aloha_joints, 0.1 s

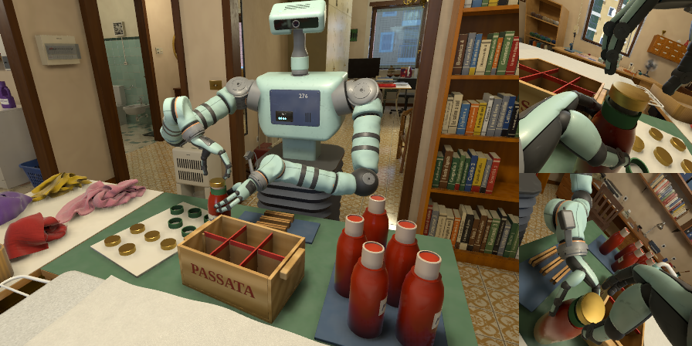R joints 56 41 -27 97 -126 106 111, 483 -115 214, 1 1 -100, 4 100 1, 57, tips 11 5 104, 18 74 106, 3 74 105. L joints 39 15 -56 103 2 -66 147, 484 -109 126, 34 -84 -42, -92 -38 0, 58, tips 12 -4 105, 17 -74 106, 3 -76 106. Torso joints 281. Base. Camera 1214 334 534, -86 -37 -36, -38 92 -3
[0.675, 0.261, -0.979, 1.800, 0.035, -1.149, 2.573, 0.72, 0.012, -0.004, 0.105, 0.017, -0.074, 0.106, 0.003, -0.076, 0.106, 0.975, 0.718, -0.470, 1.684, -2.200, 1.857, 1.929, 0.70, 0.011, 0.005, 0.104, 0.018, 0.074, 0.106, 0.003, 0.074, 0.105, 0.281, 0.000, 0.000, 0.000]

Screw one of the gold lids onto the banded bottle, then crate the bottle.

[0.675, 0.262, -0.978, 1.804, 0.037, -1.151, 2.573, 0.54, 0.017, -0.046, 0.095, 0.017, -0.047, 0.102, 0.004, -0.058, 0.103, 1.010, 0.767, -0.510, 1.647, -2.085, 1.929, 1.705, 0.68, 0.013, 0.006, 0.104, 0.018, 0.073, 0.106, 0.003, 0.073, 0.105, 0.281, 0.000, 0.000, 0.000]
